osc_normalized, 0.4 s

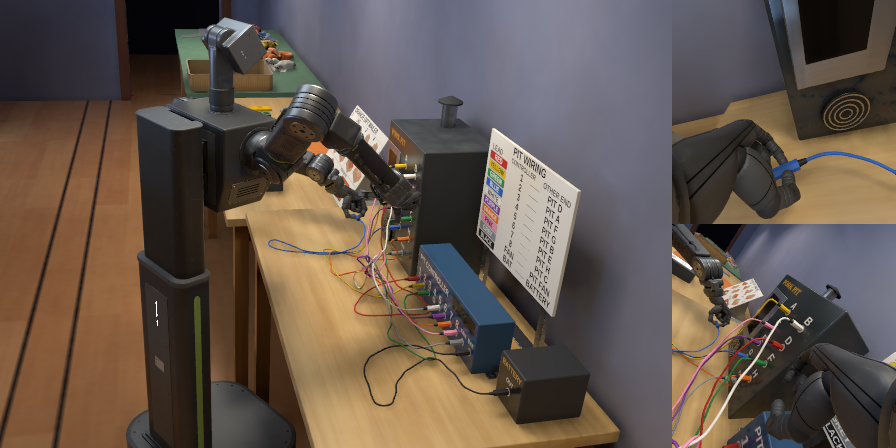R 313 -418 241, 31 14 -94, 85 40 34, 13, tips 14 22 91, 14 58 92, 5 36 63, -8 34 56, -18 33 51. L 507 -75 49, -11 -41 -91, -98 21 3, 2, tips 15 -27 90, 15 -47 92, 5 -38 53, -8 -36 47, -18 -35 43. Base. Camera -1005 -1519 994, 64 65 -42, 73 -68 5

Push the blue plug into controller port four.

[0.001, -0.003, -0.002, 0.000, 0.000, 0.000, 0.68, 0.000, 0.000, 0.000, 0.000, 0.000, 0.000, 0.000, 0.000, 0.000, 0.000, 0.000, 0.000, 0.000, 0.000, 0.000, -0.024, -0.007, -0.175, 0.025, -0.021, 0.086, 1.00, -0.003, 0.015, 0.011, -0.002, -0.007, 0.012, 0.000, 0.000, 0.000, 0.000, 0.000, 0.000, 0.000, 0.000, 0.000, 0.000, 0.000, 0.000]
